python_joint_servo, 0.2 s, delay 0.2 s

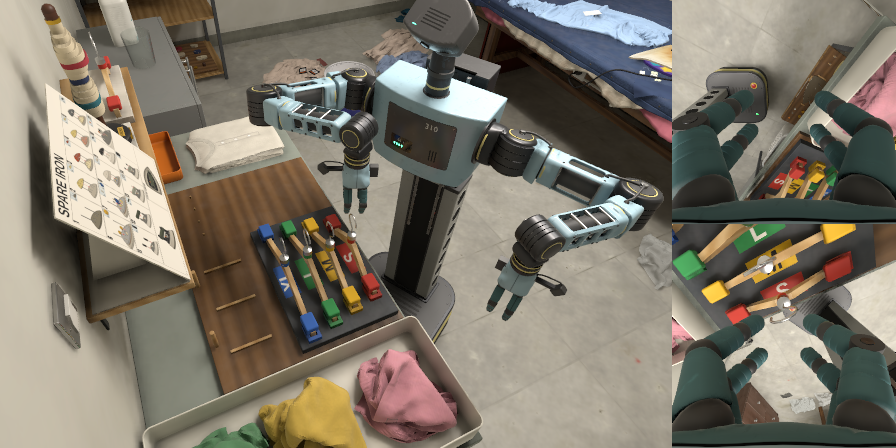R joints 97 29 -78 119 -77 101 55, 342 -46 274, 0 -1 -100, -80 -60 0, 34, tips 19 -25 131, 19 25 131, -19 25 131, -19 -25 131. L joints 104 92 -93 123 -84 99 31, 359 380 229, 0 0 -100, 100 0 0, 54, tips 18 35 131, 19 -35 131, -19 -34 131, -19 35 131. Torso joints 728. Base. Camera 1030 374 1091, -55 -38 -75, -58 81 2
right.servo_j([1.689, 0.507, -1.354, 2.074, -1.348, 1.762, 0.955])
right.gripper.move(0.034)
right.move_thumb(0.019, -0.025, 0.131)
right.move_index(0.019, 0.025, 0.131)
right.move_middle(-0.019, 0.025, 0.131)
right.move_ring(-0.019, -0.025, 0.131)
left.servo_j([1.813, 1.612, -1.623, 2.152, -1.473, 1.735, 0.544])
left.gripper.move(0.054)
left.move_thumb(0.018, 0.035, 0.131)
left.move_index(0.019, -0.035, 0.131)
left.move_middle(-0.019, -0.034, 0.131)
left.move_ring(-0.019, 0.035, 0.131)
torso.move(0.728)
base.move(0.000, 0.000, 0.000)

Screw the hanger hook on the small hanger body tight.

right.servo_j([1.708, 0.506, -1.356, 2.066, -1.328, 1.763, 0.952])
right.gripper.move(0.032)
right.move_ring(-0.019, -0.024, 0.131)
left.servo_j([1.811, 1.612, -1.625, 2.154, -1.476, 1.733, 0.545])
left.move_index(0.019, -0.036, 0.131)
left.move_middle(-0.019, -0.035, 0.131)
left.move_ring(-0.019, 0.035, 0.130)
